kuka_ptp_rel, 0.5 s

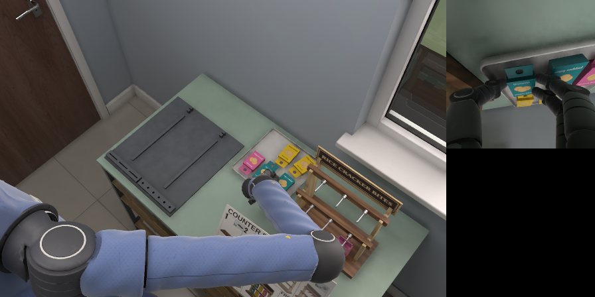R joints 67 53 -112 98 -21 -45 51, 788 -403 32, 57 -13 -81, 41 90 14, 50, tips 0 -37 176, 15 37 178, -15 34 177. Torso joints 905. Base. Camera 18 -694 1620, 43 31 -85, 52 -85 -4

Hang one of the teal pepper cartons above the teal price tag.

PTP_REL {A1 0.61, A2 0.58, A3 0.83, A4 0.64, A5 -1.56, A6 0.14, A7 0.38}
GRIP(47.1)
SET_thumb({thumb_x 0.0, thumb_y -2.3, thumb_z 1.0})
SET_index({index_x 0.0, index_y 1.1, index_z 0.6})
SET_middle({middle_x 0.0, middle_y 1.5, middle_z 1.2})
